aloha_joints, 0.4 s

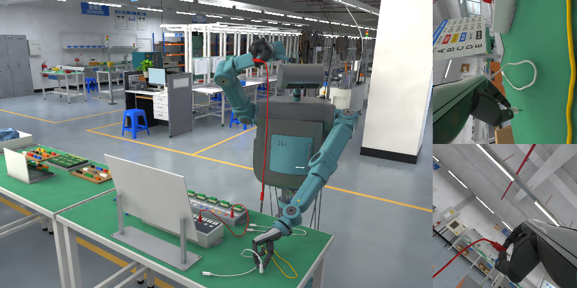R joints 140 16 -90 81 43 -86 72, 570 -100 772, 79 -21 -58, 56 -15 82, 1, tips 18 35 106, 19 56 108, 6 45 62. L joints 69 -13 -139 15 44 8 23, 667 -20 50, 68 10 -73, -21 97 -7, 0, tips 13 -36 124, 16 -56 126, 7 -45 63. Torso joints 381. Base. Camera 1744 173 832, -91 -31 -28, -33 95 1
[1.208, -0.221, -2.425, 0.269, 0.771, 0.144, 0.400, 0.00, 0.013, -0.036, 0.124, 0.016, -0.056, 0.126, 0.007, -0.045, 0.063, 2.452, 0.284, -1.577, 1.412, 0.743, -1.504, 1.261, 0.01, 0.018, 0.035, 0.106, 0.019, 0.056, 0.108, 0.006, 0.045, 0.062, 0.381, 0.000, 0.000, 0.000]

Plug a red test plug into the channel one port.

[1.160, -0.046, -1.855, 0.559, 0.650, -0.048, -0.061, 0.00, 0.018, -0.062, 0.113, 0.021, -0.030, 0.113, 0.006, -0.045, 0.063, 2.452, 0.287, -1.577, 1.415, 0.742, -1.504, 1.262, 0.00, 0.021, 0.052, 0.097, 0.023, 0.039, 0.094, 0.006, 0.045, 0.063, 0.381, 0.000, 0.000, 0.000]
